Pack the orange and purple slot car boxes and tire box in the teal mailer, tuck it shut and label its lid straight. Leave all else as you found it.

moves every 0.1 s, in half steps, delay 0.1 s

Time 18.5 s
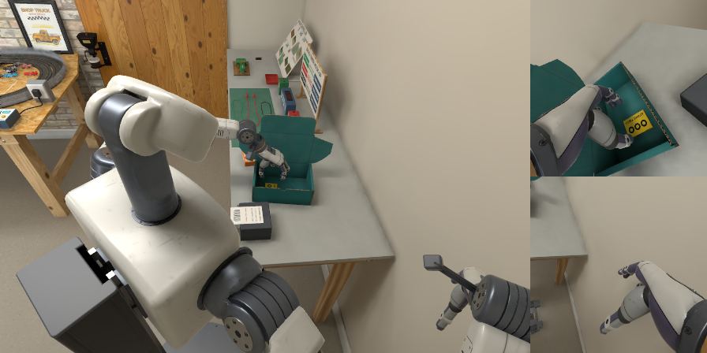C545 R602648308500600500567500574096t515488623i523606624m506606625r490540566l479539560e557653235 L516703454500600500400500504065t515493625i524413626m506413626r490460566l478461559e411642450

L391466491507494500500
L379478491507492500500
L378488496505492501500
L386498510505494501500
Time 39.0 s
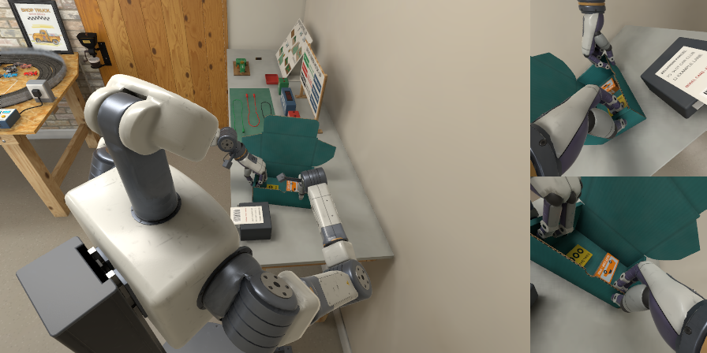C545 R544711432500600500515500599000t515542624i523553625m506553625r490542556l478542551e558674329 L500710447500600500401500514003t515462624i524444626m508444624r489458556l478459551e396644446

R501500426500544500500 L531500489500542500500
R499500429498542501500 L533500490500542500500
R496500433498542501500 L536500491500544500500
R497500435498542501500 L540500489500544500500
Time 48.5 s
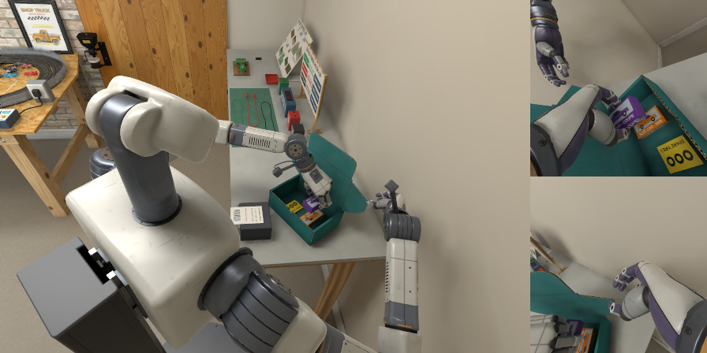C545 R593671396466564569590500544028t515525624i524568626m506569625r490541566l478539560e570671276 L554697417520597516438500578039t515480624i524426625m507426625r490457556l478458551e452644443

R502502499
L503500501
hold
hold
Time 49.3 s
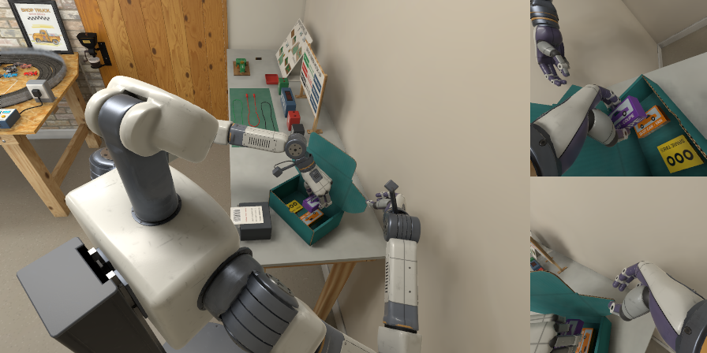C545 R593671396466564569590500544028t515525624i524568626m506569625r490541566l478539560e570671276 L555697417521597516438501578039t515480624i524426625m507426625r490457556l478458551e452644443

L499584498e504536486
L500578500
L499560498
L499542498t503474493i499513497m499514496
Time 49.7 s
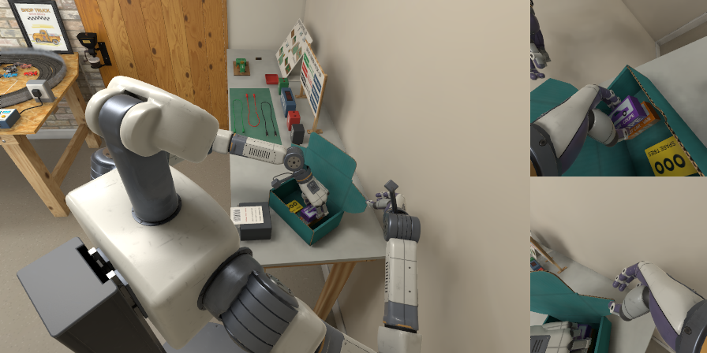C545 R593671396466564569590500544028t515525624i524568626m506569625r490541566l478539560e570671276 L554712417520597515438500578039t515480624i524426625m507426625r490457556l478458551e452651440

L499522498t501491499i500505500m500505499
Lt500501500i500499500m500499500
Lt499503500i500497500m500497500
Lt500504500i500495500m500495500
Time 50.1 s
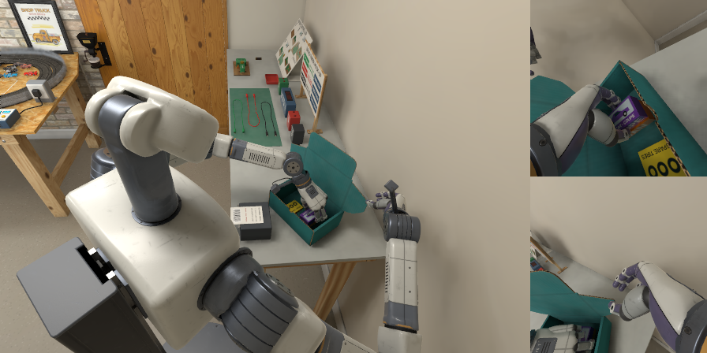C545 R593671396466564569590500544028t515525624i524568626m506569625r490541566l478539560e570671276 L554716417520597515438501578043t516483625i524424626m507424626r490457556l478458551e453654439

Lt500511499i500489499m500489499r500502504l500501504
Lt500508500i500493500m500492500r500501503l500501503
Lt500504500i500497500m499497500r500502506l501502506
Lr500501504l500501503
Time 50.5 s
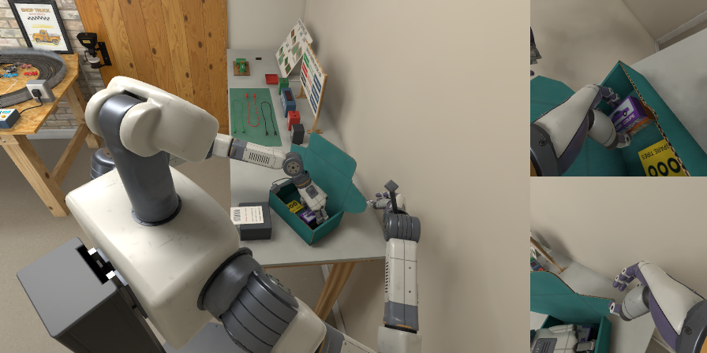C545 R593671396466564569590500544028t515525624i524568626m506569625r490541566l478539560e570671276 L554716417520597516438501578062t515492624i524415625m507415625r490458559l478459554e452654439

Lt500499500r500500504l500500503
Lr500500502l500500502
Lr500500502
Lr500500502
Lr500500502l501500501
Lr500501501
hold
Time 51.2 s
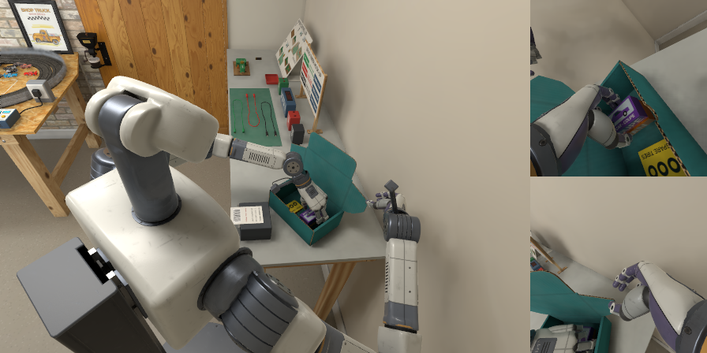C545 R593671396466564569590500544028t515525624i524568626m506569625r490541566l478539560e570671276 L554716417520597516438501578060t515491624i524416626m506416625r490459566l479461559e452654439

hold
L498500501
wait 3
L500452500
L498406501t500494500i500505500m500506500
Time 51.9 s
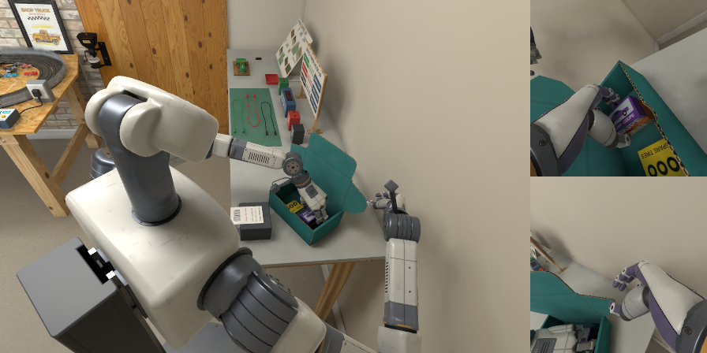C545 R593671396466564569590500544028t515525624i524568626m506569625r490541566l478539560e570671276 L554716417520597516438501578060t515491624i524416626m506416625r490460566l479461559e452654439

L494386510497494499500t500488500i500512500m500512500e485442527
L483408519489488501500t500488500i500512500m500512500e475454526
L467432539478474501500t500489500m500505500
L454452556469464502500t500497500i500506500m500505500
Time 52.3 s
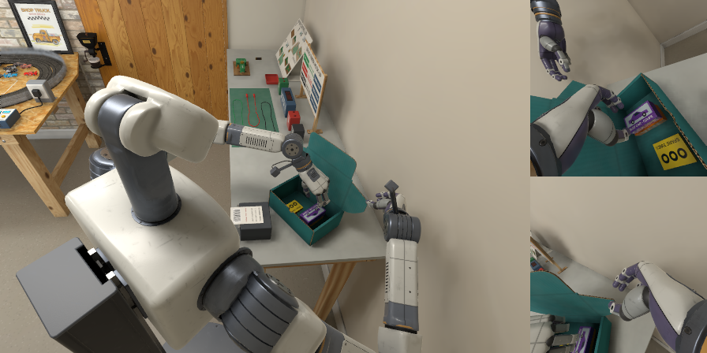C545 R593671396466564569590500544028t515525624i524568626m506569625r490541566l478539560e570671276 L552696419520597513433504574037t515479624i524427626m506428625r490460566l479461559e449645443

L446464567466458501500t500497500
L444468567463456500500t500498499i500503499m500503499
L444472564463456500500t500489497i499506498m500506498r500499498l500500498
L444472567463456500500t500499500i500499500m500501500r500500501l500501500e419496512
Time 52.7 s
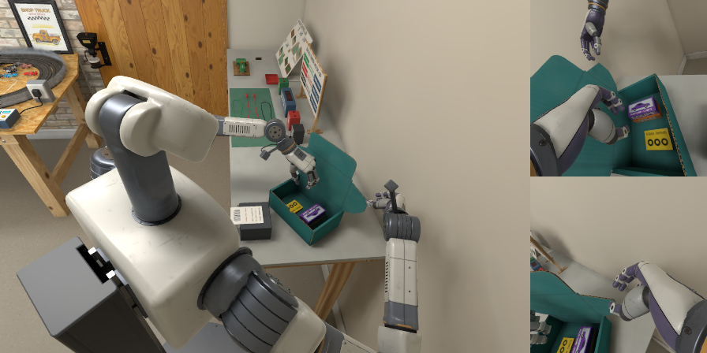C545 R593671396466564569590500544028t515525624i524568626m506569625r490541566l478539560e570671276 L541689431518598495415518550028t515475624i524433625m506432625r490460566l479461559e434644448

L444472567463456500500i500498501m500499501r500500501l500500501e422492508
L444472567463456500500e422490505
L445474566464456502500
L449472568464456502500
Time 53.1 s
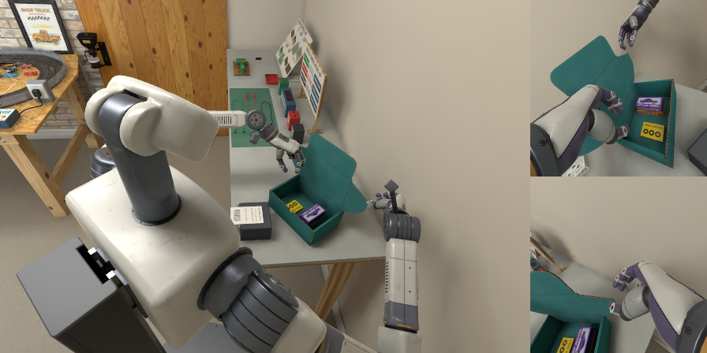C545 R593671396466564569590500544028t515525624i524568626m506569625r490541566l478539560e570671276 L531683443523595477405527517027t515474624i524432626m506432625r490460566l479461560e418643450

L458472572463456500500
L466474574463456500500
L476472578463456500500
L483472583463456500500
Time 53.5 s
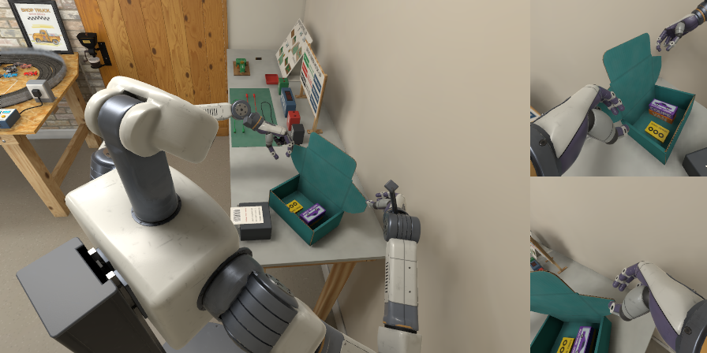C545 R593671396466564569590500544028t515525624i524568626m506569625r490541566l478539560e570671276 L523677457532587462405526481028t515474624i524432626m506432625r490460566l479461560e407642449

L491472586463454500500
L496474585462452501500e498480504
L504478571462452501500
L515486551463456500500
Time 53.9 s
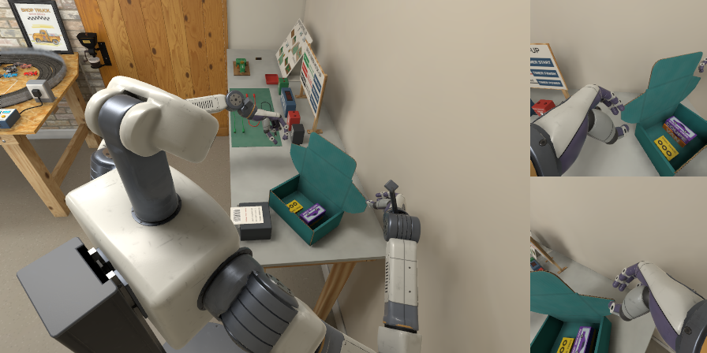C545 R593671396466564569590500544028t515525624i524568626m506569625r490541566l478539560e570671276 L522671473545576452417516447028t515474624i524432626m506432625r490460566l479461560e405640449

L536498519466458501500
L549508493470462501500
L539508484481476499500
hold
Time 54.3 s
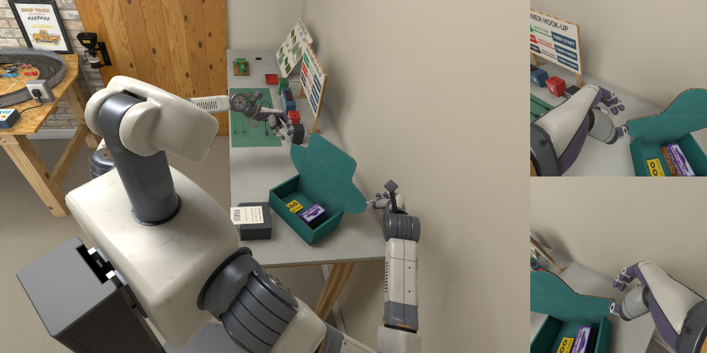C545 R593671396466564569590500544028t515525624i524568626m506569625r490541566l478539560e570671276 L529671476558565451434501425028t515474624i524432626m506432625r490460566l479461560e408637450

hold
hold
hold
hold
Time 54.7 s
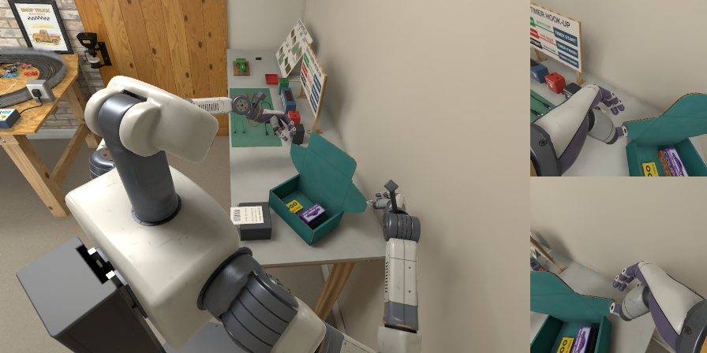C545 R593671396466564569590500544028t515525624i524568626m506569625r490541566l478539560e570671276 L530671476559564451436501423028t515474624i524432626m506432625r490460566l479461560e409636451

R488518516 L514518485499498503500
R477532532t500505500i500494500m500496500 L527532471t500495500i500506500m500505500
R472538539498500501500 L531538466
R479530532i500494500m500496500 L525532472i500506500m500505500
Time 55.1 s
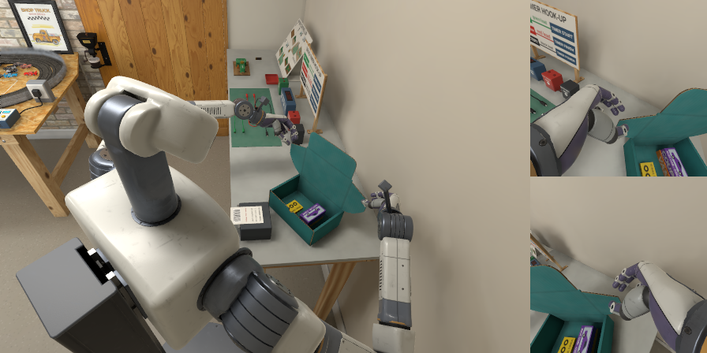C545 R590675400466564569590500544023t515528624i524565626m506566625r490541566l478539560e569673279 L533675472559564451436500423022t515472624i524435626m506434626r490460566l479461560e411637451

R483524523t500504500i500494500m500495500 L518524478t500496500i500506500m500505500e514500501
R487518517i500494500 L514516480i500506500m500505500e513496502
R492510509t500504500i500494499m500495500 L509508488t500496500i500506500m500505500
R498504504t500504500i500494499m500495500 Lt499496500i500506500m500506500
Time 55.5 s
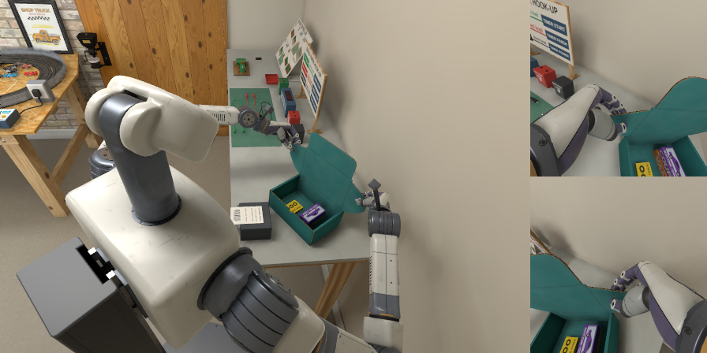C545 R587679404466565568590501544013t515532624i524558626m506561625r490541566l478539560e567677283 L537679468559564451436500423012t516468624i524441626m506440626r490460566l479461560e414637451

Rt500504500i500495500m500495500 Lt499496500i500507500m500506500
Rt500504500i500496500m500495500 Lt500496500m500506499
Rt500504500i500497500m500495500 Lt500495500m500501499
Rm500495500 Lt500498499i499503499m500502499
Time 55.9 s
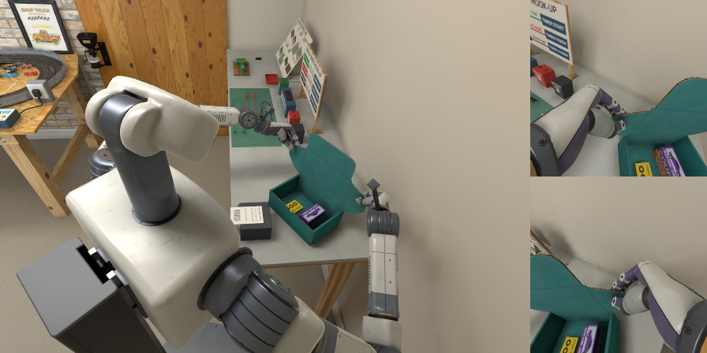C545 R587679405466565568590501544002t515537624i524552625m506555625r490541566l478539560e566677284 L537679468559564451436500423001t515463625i524449626m506446626r490460566l479461560e414637451

Rt500504499i499498499m500499499 Lt501494497i499505498m500504498r500500499l500500499
Rt501509496i498496498m499497497r500500498l500500498 Lt501489496i498507497m500507497r500500497l500500497
Rt501513495i498494498m499496497r500500497l501500497 Lt502487495l501500497
R497500499500502500500r500500497 L497500499500496500500t502487496r500500497
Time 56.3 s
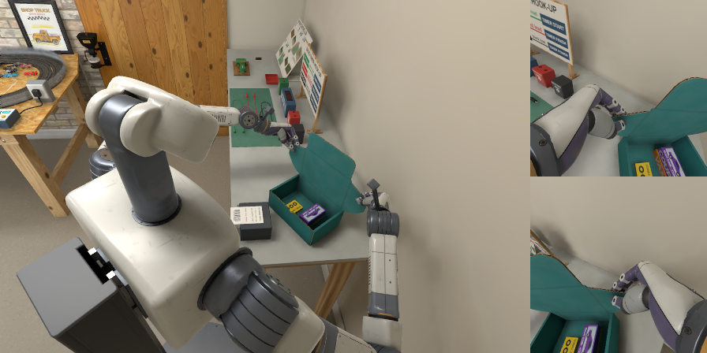C545 R587679405466564568590501544000t515538624i523551625m506554625r490541565l478539559e566678284 L537679468559564451436500423000t515463624i524450625m506447625r490460565l478461558e414637451

R494500494500510500500m500495497r500500497l501501497 L494500497500490500500i498506498r500500497l501499498
R488500491500518500500i499494497m500494497r500500497 L489500493501484502500r500500497l501500498
R482500489500524500500r500500497l500500498 L487502485500478500500r500500497l500500498
R481500490500526500500r500500497l500500498 L485502481500474500500m499506497r500500497l500500498
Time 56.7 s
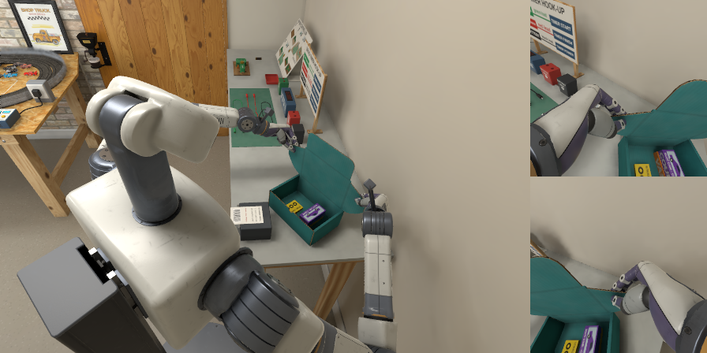C545 R586680404471564571593501537000t515538624i524550625m507554625r490541561l479540555e565679284 L536680467562565456443500418000t515462624i524450626m507447625r490460561l479460555e413635451

R476500491502532499500 L484502477499468498500
R470500492501538497500t502512496r500501497l500501498e460538523 L484502472501462497500r500499498l500499498
R462502494502542496500 L484502468501458497500
R459502496503542498500 L486502464502456496500
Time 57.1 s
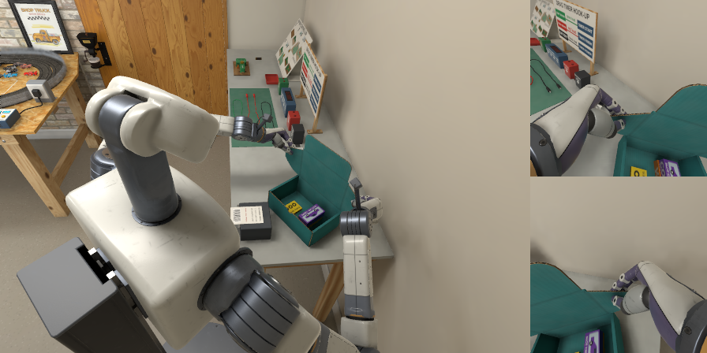C545 R582680401489564576599499514000t514539624i524550625m507555625r490541558l479541553e558686286 L533680463571565472463500407000t514461624i524450626m507446626r490459558l479459553e407640450

R454504501505538497500i498495498m499492496r499501499l500501499 L492504458501460495500m499508496r499499498l500499499
R451506503505536497500t504509497i498494498m499491496 L495506450502464492500
R447508507506532494500 L497508446504468491500
R447512512506532494500t504508498i498491497r500501499l500500499e444528543 L500512447504468491500t503490497i497509497r500498499l500500499
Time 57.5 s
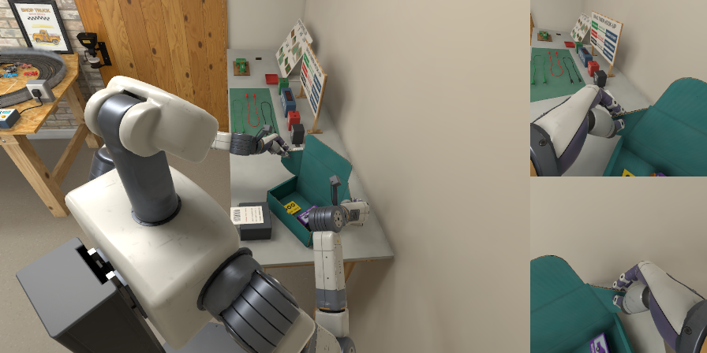C545 R575680400511562578599497488000t514541623i524553626m507554625r490542556l478542552e547694293 L530680457578562493489503401000t515461624i524448626m506447625r490459556l478458551e407650447

R451516514508530493500i497490496m499494497e446524542 L502514451504468491500m500505498
R454518517509530492500t502510497m499496498e445522541 L505518453503470489500
R458520519509528492500i497491496m500498499e457516538 L506520455503474489500t501488496i498510496m500502499
R463520519508524493500e480504534 L508520461504476491500
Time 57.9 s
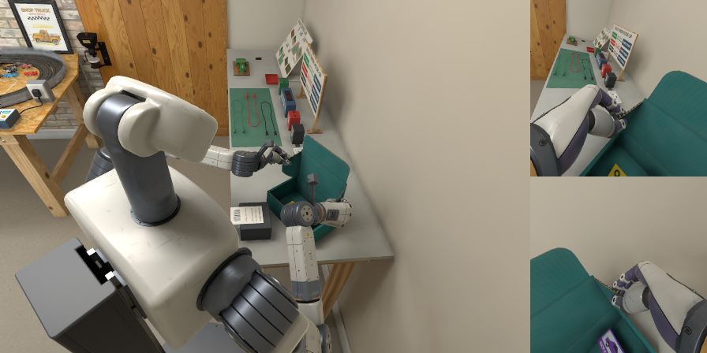C545 R567681401532555577594493466000t516538624i524554626m506551624r490543556l478542551e537699301 L529681449582555513511507401000t517463624i524447627m506450624r490457556l478458551e413660443

R471520519507520496500e489500529 L511518466502480492500
R478518517507514496500 L514518471502484492500t498488496
R479522512506508494500 L507520475503490494500
R480528505505502493500 L499526478505498493500
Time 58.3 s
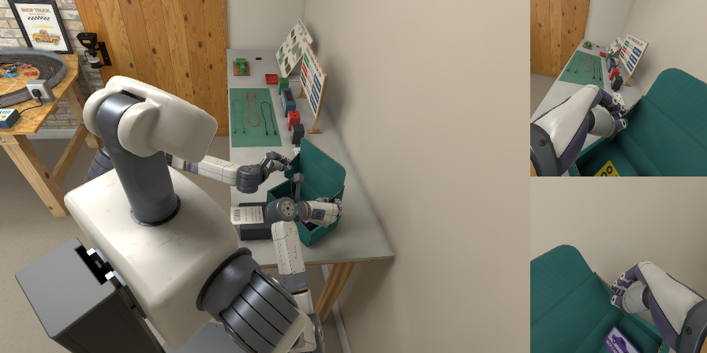C545 R563683403545549575588492453001t518538624i524556627m507552624r490543556l478542551e533700307 L530683445583549527526508404001t518462624i525444627m506449624r490457556l478458551e420668439

R477534497505496493500t498511496m499498499 L492534477507504492500
R477542492505494493500 L489540476508506493500
R479546491505492493500 L486546480506508494500t496489496m500502500e467530478
R485550490502490492500e490508450 L487548485507512496500e458534471
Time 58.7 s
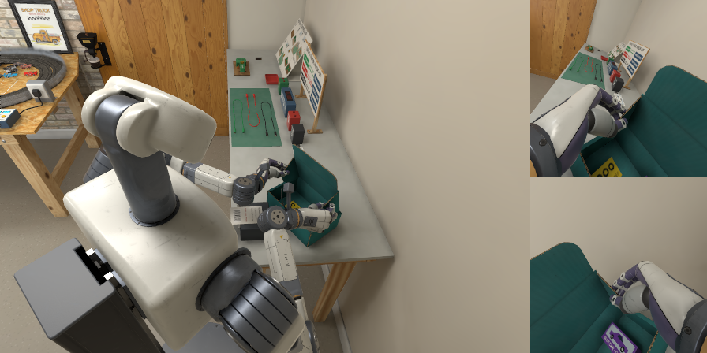C545 R559687400549542577586489451001t518539624i524557627m506553624r490543556l478542551e530702303 L526687441586542530528512405001t517462624i526443627m506449624r490457556l478458551e418672436

R489546488501486490500t497510497i498486496m500498500 L486546492507512496500e453532469
R490542487501486490500 L485542495507514496500e454526471
R494536490500486493500 L489536497508512498500e461520476
R497532495499488494500t497511496m501500500 L492532498506510499500e469514481
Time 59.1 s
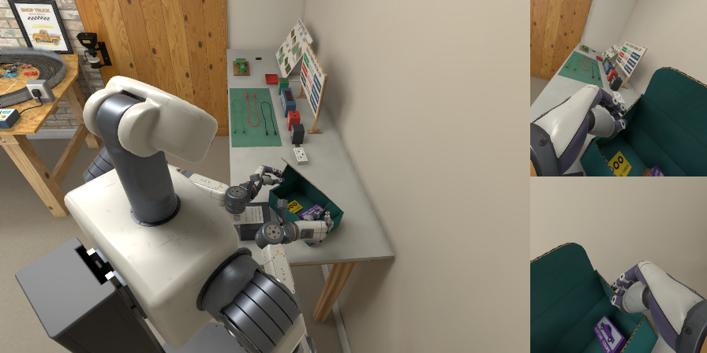C545 R557694397547536581588484456001t517538625i526557627m506552624r490543556l478542551e529702293 L523694440589536527522516404001t515463624i526444627m506448625r490457556l478458551e410678430

R497524499 L497524499503508501500e481508488
L500516500
R499510505498496501500i496487495m499497498
Lt500487495i496514495m500500499
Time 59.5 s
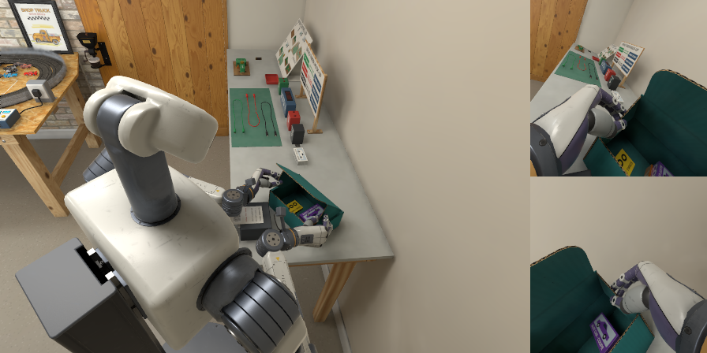C545 R557697396545534582589482458002t516537625i526556627m507552624r490543556l478542551e531702289 L522697440591534524519518404002t515463624i525445627m506449625r490457556l478458551e405680427

hold
Rt499508497i497492497m500499499
R499506505t500502499i499498499m501500500 Lt500487496m499504498
R498506504t500499500i500502500m500502500
R498504504t500496500i500503500m500504500
R493498500t500494500i500508500m500508501r500500501l500500501
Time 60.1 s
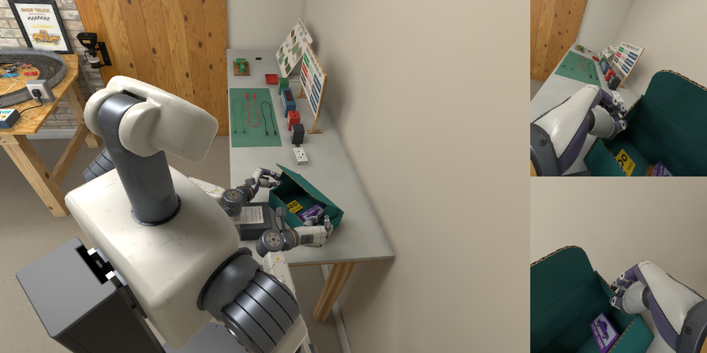C545 R556697396545534583589482459004t516536625i526558627m506552623r490543556l478542551e531702288 L522697440591534524519518404001t515464625i526446627m506451624r490457556l478458551e405680427

R480484486t499483500i500518499m500519502r500500503l500499504
R475472473499498503500t499473500i499531496m500528502r500497505l501497504
R488470467498492508500t499466499i499533497m500531501r500498506l501499504
R513478474497484518500t500472499i498526499m500533500r500499503l500500503
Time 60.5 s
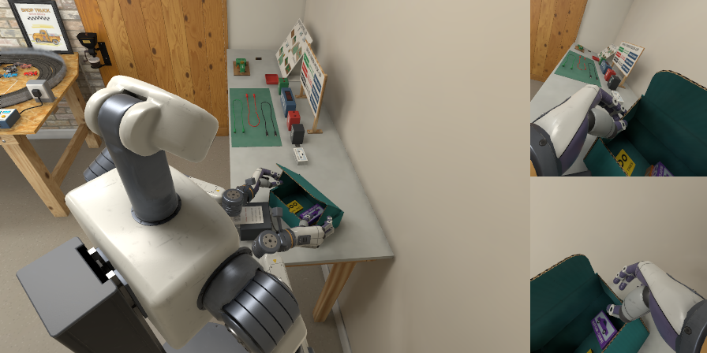C545 R553693393543536583590483461052t515514625i525584625m506577626r490541560l478539554e530702287 L522697440591534524519518403001t515465625i526446627m506451623r490457556l478458551e405680427

R542490481495476528500t500482498i499512501r500500502l500500503
R561496486495470535500t500492499i499503501r500500502e577458445 Lm500501499
R569498488497468539500i500502500l501500502e591444441
R568498491495466540500r500500502
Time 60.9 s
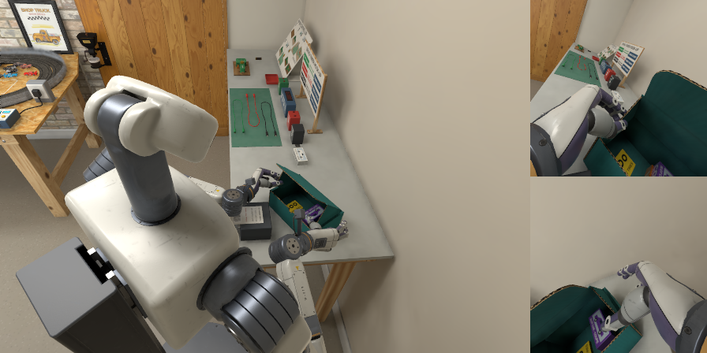C545 R558692389525543587596497474096t515490624i524602625m506604626r490540563l478539558e538698278 L522697440591534524519518403001t516464625i526446627m506451623r490457556l478458551e405680427

R566500495495466540500r500500502
R563502501495466540500r500500502l500499501
R557504511495466540500
R550504520494466542500 Lt499486495i495514495m501500500
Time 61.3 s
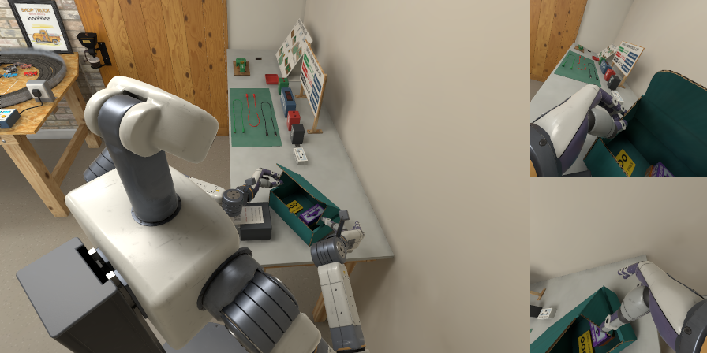C545 R571692389488548587597526499096t515489624i524605625m506604626r490540566l478539559e555684268 L522697440591534524519518403001t516464625i526446627m506451623r490457556l478458551e405680427

R545506530493466541500
R537508541493466541500
R533512557494464542500
R527512567495462547500
